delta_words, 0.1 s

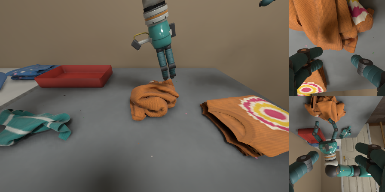R 289 -51 272, -81 58 0, 0 0 -100, 59, tips 0 -39 146, 12 38 147, -12 38 147. L 79 130 332, 32 94 12, -3 -11 99, 45, tips 0 32 146, 12 -31 147, -12 -31 146. Base. Head 0 36. Camera 1060, 0 59 81, 100 0 0

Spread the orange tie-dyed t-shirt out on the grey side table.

R right 0 tipaway 0 open 1t500500500i500500500m500500500 L right 4 down 12 away 1 tipnear 1 open 1t500500500m500500500 B500500500
